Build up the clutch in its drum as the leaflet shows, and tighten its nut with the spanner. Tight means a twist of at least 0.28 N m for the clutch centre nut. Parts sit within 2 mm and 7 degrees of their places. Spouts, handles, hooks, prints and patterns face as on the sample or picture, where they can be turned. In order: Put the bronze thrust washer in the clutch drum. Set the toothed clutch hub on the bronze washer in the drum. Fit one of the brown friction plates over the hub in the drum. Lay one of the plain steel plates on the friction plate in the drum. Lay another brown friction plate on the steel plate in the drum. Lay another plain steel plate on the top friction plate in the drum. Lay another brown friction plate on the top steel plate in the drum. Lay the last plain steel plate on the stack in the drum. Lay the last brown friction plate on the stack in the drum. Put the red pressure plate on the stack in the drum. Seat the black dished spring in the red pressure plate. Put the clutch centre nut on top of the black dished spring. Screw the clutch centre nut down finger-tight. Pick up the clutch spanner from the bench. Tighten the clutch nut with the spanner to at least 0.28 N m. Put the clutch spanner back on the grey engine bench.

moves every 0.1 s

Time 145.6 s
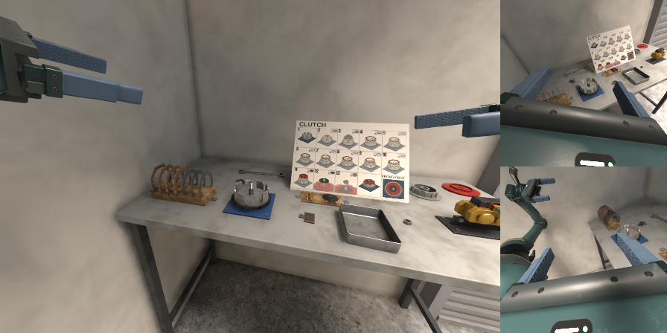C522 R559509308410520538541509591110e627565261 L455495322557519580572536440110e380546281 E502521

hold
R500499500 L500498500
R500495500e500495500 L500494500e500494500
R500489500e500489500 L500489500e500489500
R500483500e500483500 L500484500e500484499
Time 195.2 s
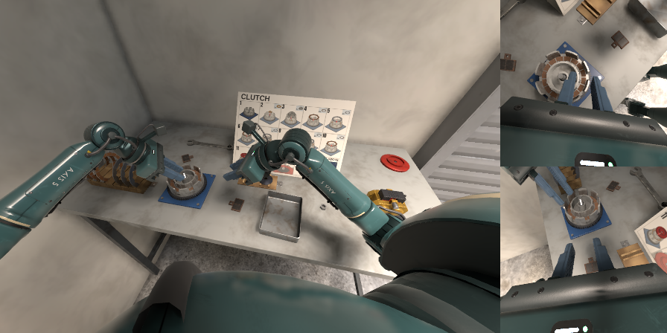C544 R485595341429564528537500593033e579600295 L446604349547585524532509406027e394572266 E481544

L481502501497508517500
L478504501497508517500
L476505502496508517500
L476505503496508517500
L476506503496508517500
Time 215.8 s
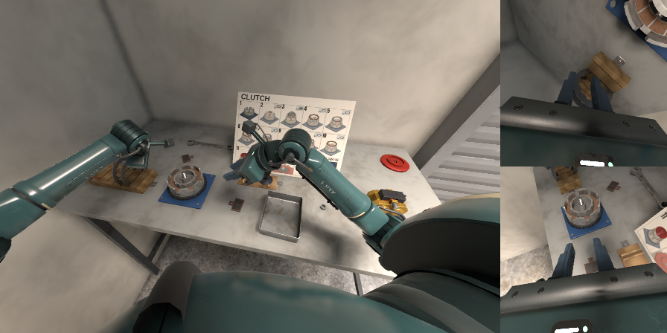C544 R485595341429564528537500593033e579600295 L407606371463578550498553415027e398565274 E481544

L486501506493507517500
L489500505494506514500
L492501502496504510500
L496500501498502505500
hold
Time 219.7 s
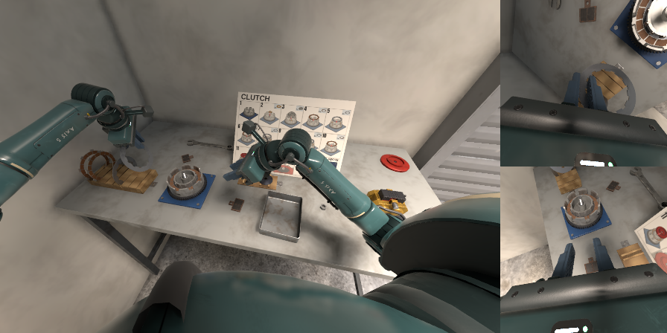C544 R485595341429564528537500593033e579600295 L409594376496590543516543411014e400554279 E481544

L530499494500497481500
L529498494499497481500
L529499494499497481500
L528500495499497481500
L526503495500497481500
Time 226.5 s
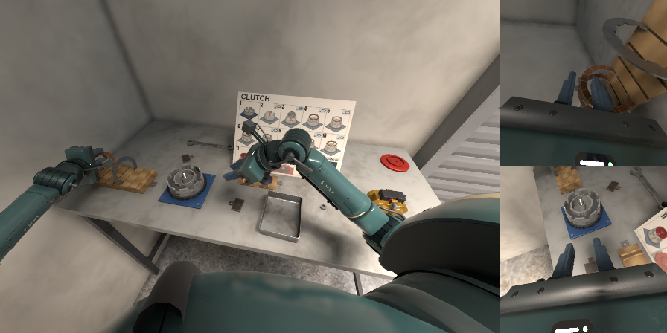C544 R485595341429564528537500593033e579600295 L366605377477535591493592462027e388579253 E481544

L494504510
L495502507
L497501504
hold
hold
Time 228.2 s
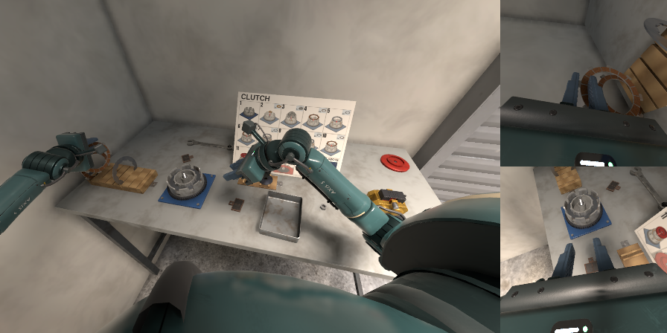C544 R485595341429564528537500593033e579600295 L365593381477536591497593463017e386573256 E481544

L505456498500497481500
L511461498500496481500
L521471496500496481500
L531482493500496480500
L541493490500496480500
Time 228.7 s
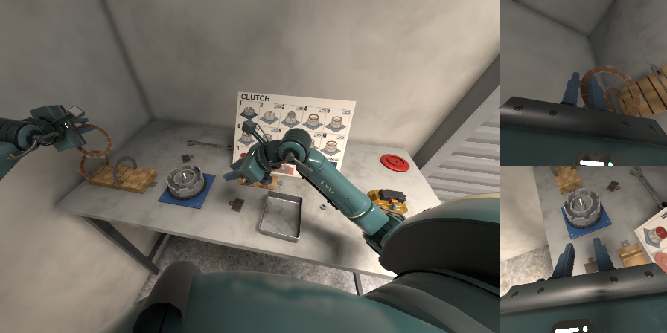C544 R485595341429564528537500593033e579600295 L373575378485543589531588463017e383568256 E481544

L547499489500496481500
L550502489501497481500
L551503488501497480500
L551503488500496480500
L550503489500496480500
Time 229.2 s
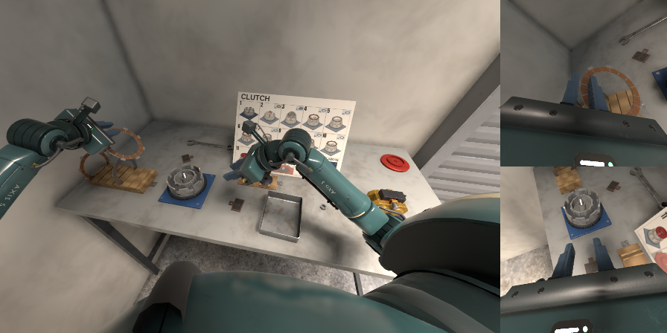C544 R485595341429564528537500593033e579600295 L398576372495546589562571467017e386576254 E481544

L548505490500496480500
L544509490500496480500
L540514491500497481500
L535518492500497481500
L530522493500496480500e521527493
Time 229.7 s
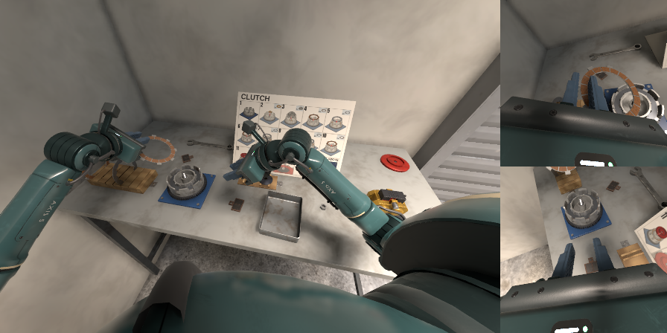C544 R485595341429564528537500593033e579600295 L420582367505546589585545472017e394587253 E481544

L525526494500496480500
L520532496500496481500
L515536497501496481500
L510538498501496482500
L506537498500497484500
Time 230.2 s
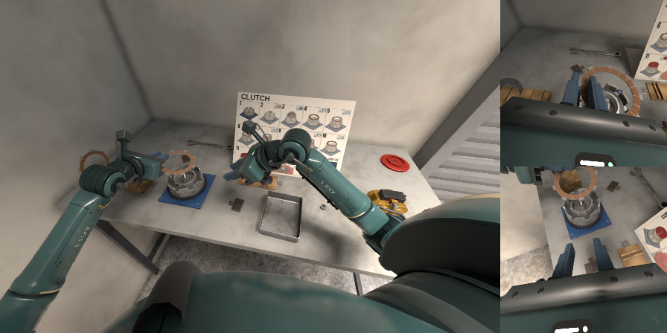C544 R485595341429564528537500593033e579600295 L430598365514542590597513479017e404600246 E481544

L504528499500498488500
L501518500500499492500
L500509500500499496500
hold
hold
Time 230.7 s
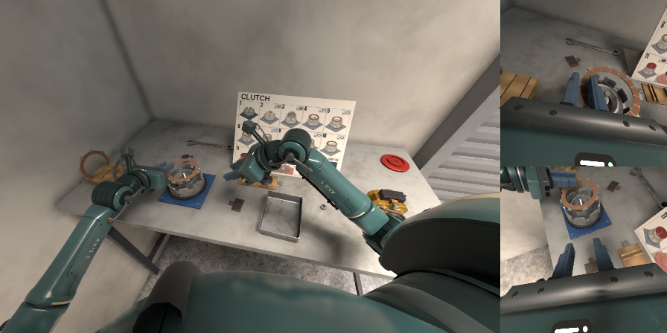C544 R485595341429564528537500593033e579600295 L431607364517540590598500481017e407603243 E481544

hold
hold
L500504500
L499509500499500500500
L500513500
L500514500
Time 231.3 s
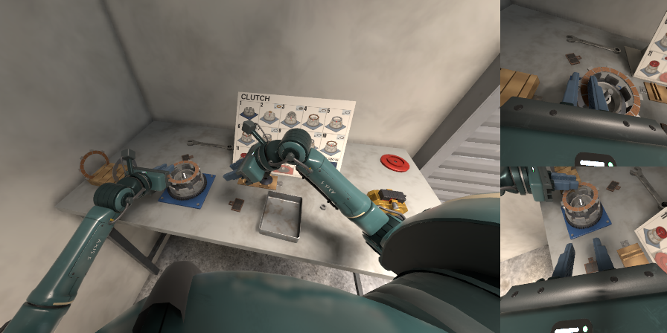C544 R485595341429564528537500593033e579600295 L430610364517541589598500481017e408603243 E481544

L500514500
L500511500
L500507500
L500503500500500500510
hold
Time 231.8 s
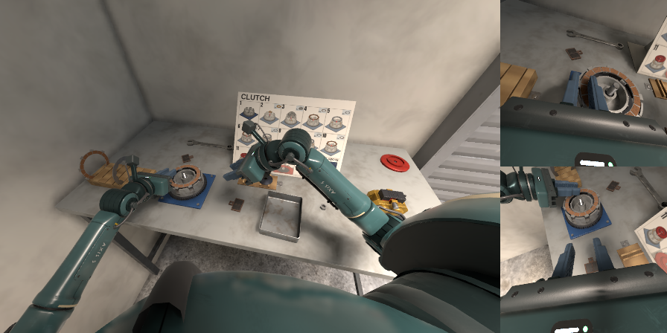C544 R485595341429564528537500593033e579600295 L431615365517541590598500481020e409604242 E481544

hold
hold
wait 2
L500495500500500501500
L500490499499501503497
L499486500497503507500
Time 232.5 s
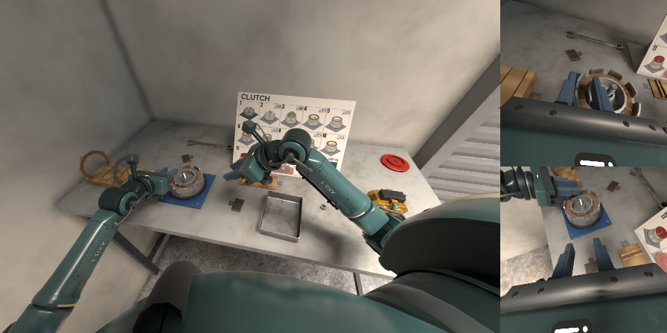C544 R485595341429564528537500593033e579600295 L431613364517542589598502480024e408604242 E481544

L498486500494506512500
L496487501493507516500
L492491501493508517500
L489494503493508517500
L485496505492508517500
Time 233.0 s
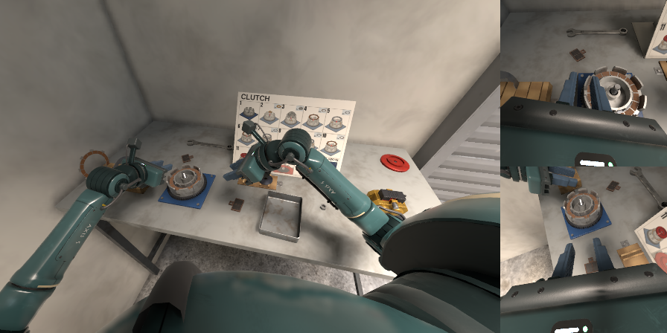C544 R485595341429564528537500593033e579600295 L427607365514556582591524467024e401595250 E481544

L485497505492508517500
L484497505493508516500
L484497505493508516500
L484497505493508517500
L484496505493507517500
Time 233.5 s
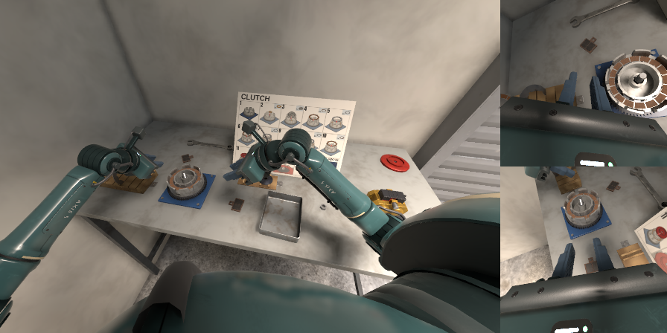C544 R485595341429564528537500593033e579600295 L419606368507569572575544451024e396585258 E481544

L484496505493507517500
L484496505493508517500
L484497505492508517500
L484496505492508516500
L484495506493508516500
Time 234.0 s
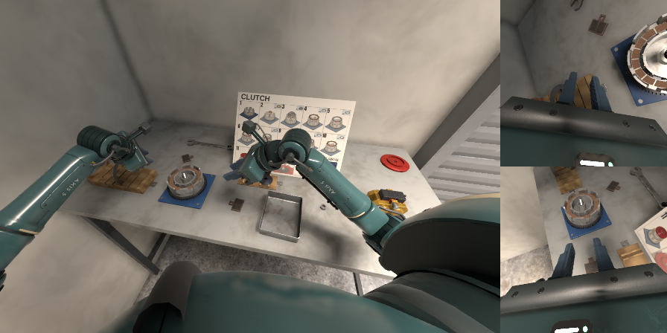C544 R485595341429564528537500593033e579600295 L411604370493578562551556435024e395576265 E481544

L483495505493507517500
L483496505493507517500
L484496505493508517500
L484496505493508517500
L485498505493507517500
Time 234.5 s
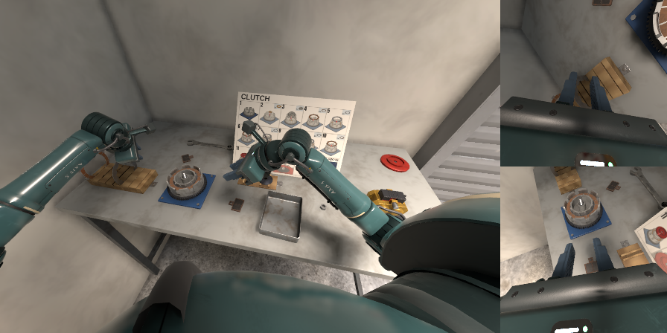C544 R485595341429564528537500593033e579600295 L403602373477581555523559423024e396568271 E481544

L486500504493507516500
L489503503493508516500
L491505502493508517500
L493508501493508517500
L495510501493507516500
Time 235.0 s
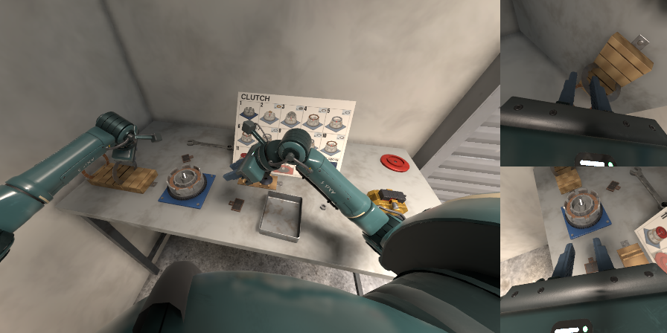C544 R485595341429564528537500593033e579600295 L397604375460578549495551414024e399564275 E481544

L496509501494506513500e505495505
L498507500496504509500e502494504
L499504500498502505500
hold
hold
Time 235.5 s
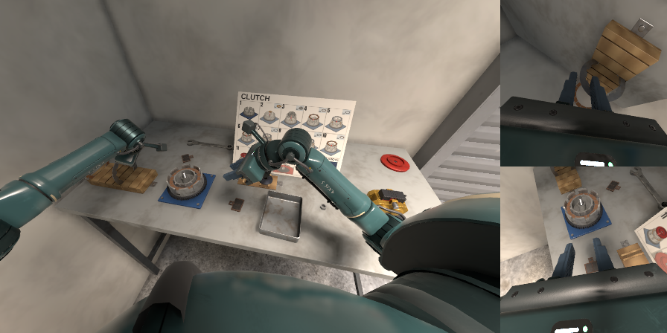C544 R485594341429564528537500593033e579600295 L396606375452574547482544412024e401562277 E481544

hold
L498503501
L496508502500501499500
L492514505
L489516508500500499500
L489515509500500499500
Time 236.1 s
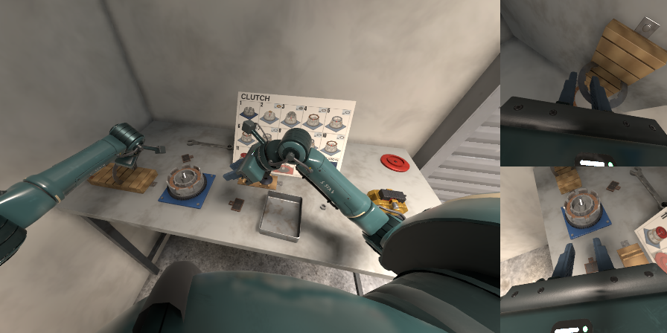C544 R485594341429564528537500593033e579600295 L393611377453575547482544412024e403563278 E481544

L490512508
L491509506
L493506504
hold
hold
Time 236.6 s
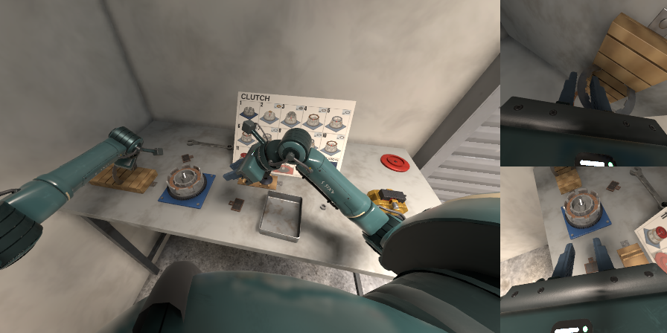C544 R485594341429564528537500593033e579600295 L389615380454575547482544412024e406564280 E481544

L500500500
L500500500500500500476
hold
L500500500
hold
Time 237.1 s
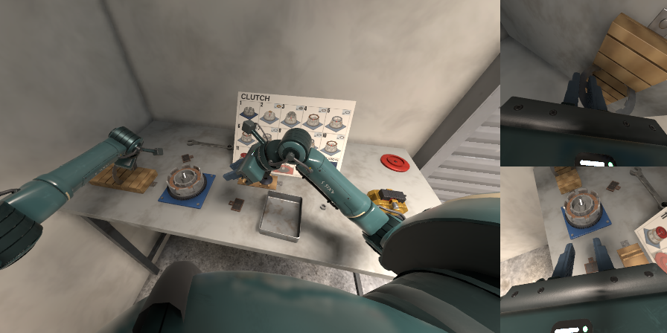C544 R485594341429564528537500593033e579600295 L389615380454575547482544412014e406564280 E481544

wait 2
L500495500
L500489500
L500478500
L500470500500499498500
L501466501500499492500
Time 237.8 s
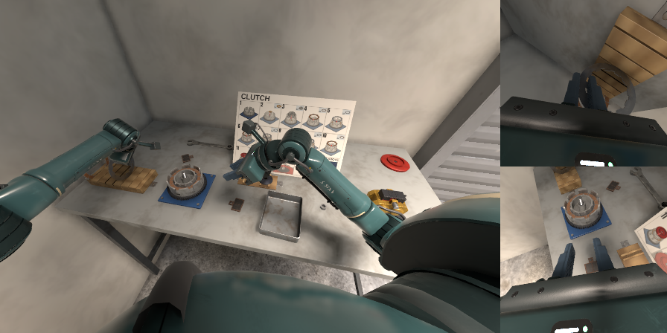C544 R485594341429564528537500593033e579600295 L389607380454575547483545412014e404561280 E481544

L503469500499498485500
L506474499499497482500
L511479498499497482500
L518485496499497482500
L523490495499497481500
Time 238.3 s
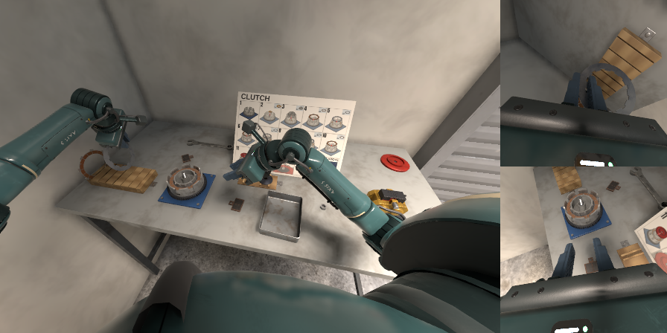C544 R485594341429564528537500593033e579600295 L393595379477587544501546411014e402554280 E481544

L529495494500496481500
L532499493500496481500
L533500493499497481500
L533500493499497481500
L534499494499497481500
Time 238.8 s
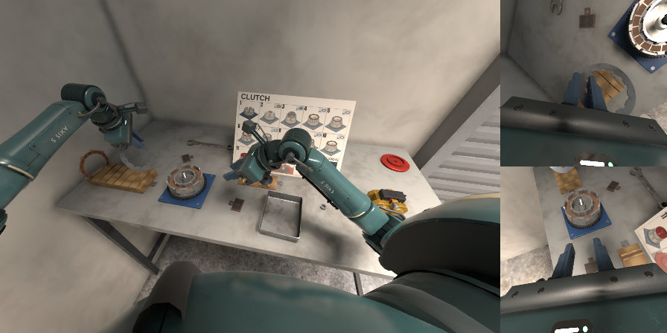C544 R485594341429564528537500593033e579600295 L410593375505590543521541411014e400557278 E481544

L533498494499497481500
L532499493499497481500
L531500493500497481500e501518494
L528503494500497481500
L526505495499497481500
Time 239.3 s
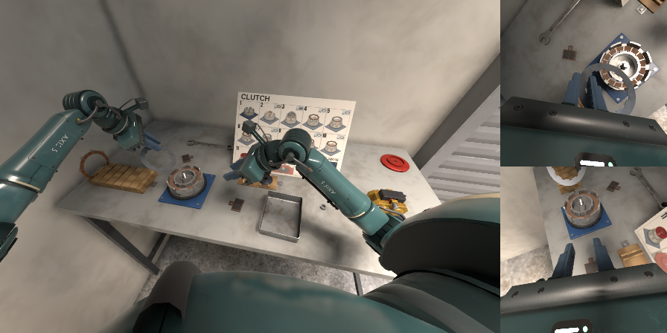C544 R485595341429564528537500593033e579600295 L426593372532584543539530413014e401565276 E481544

L523508496499497481500
L520510497500497481500
L516514497500497481500
L513517498499497481500
L510520499499497481500
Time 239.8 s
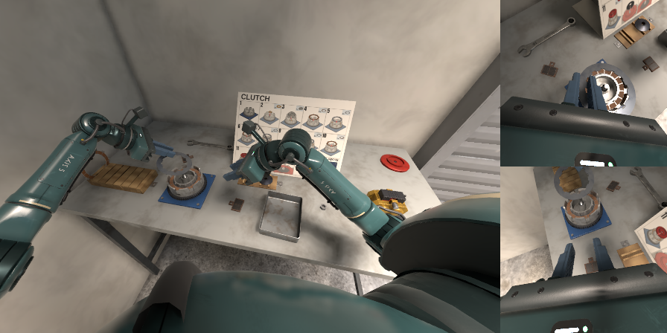C544 R485595341429564528537500593033e579600295 L435600370557570544551513415014e402575272 E481544

L508521499500497482500
L505518499500497486500
L502513500500498490500
L501506501
L500503500
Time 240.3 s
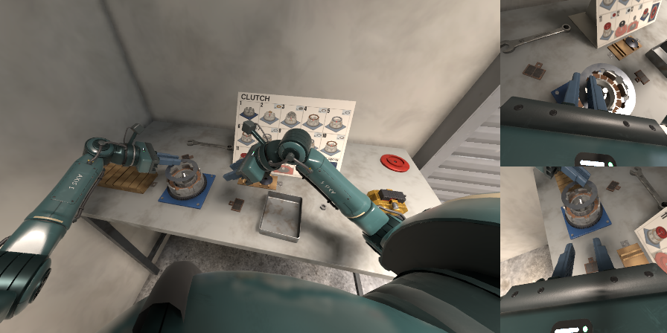C544 R485595341429564528537500593033e579600295 L438607370569556546555500417014e406581270 E481544

L500500500500500500500
hold
hold
L501503500500502499500
L501507500499503499500
L501512500499502499500
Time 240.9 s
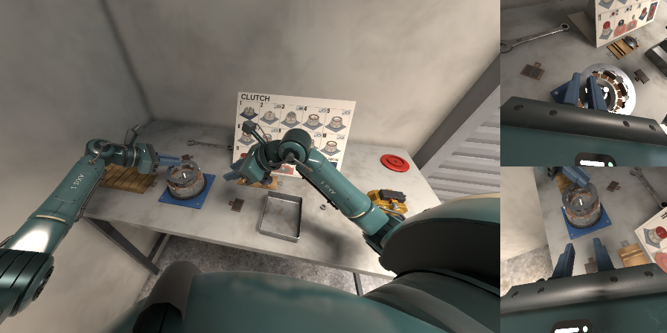C544 R485595341429564528537500593033e579600295 L438609370571555545554499416014e407581271 E481544

L501514500
L500515500
L500512500
L500507500
L500502500500500500510
